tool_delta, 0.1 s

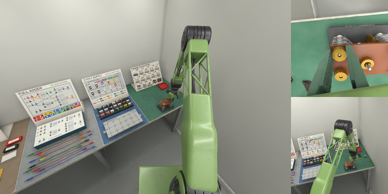R 282 835 810, 0 100 0, -77 0 -64, 25. Base. Head -1 44. Camera 919, 0 69 72, 100 0 0

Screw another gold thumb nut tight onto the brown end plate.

R500500500500500501510 B500500500 E499500
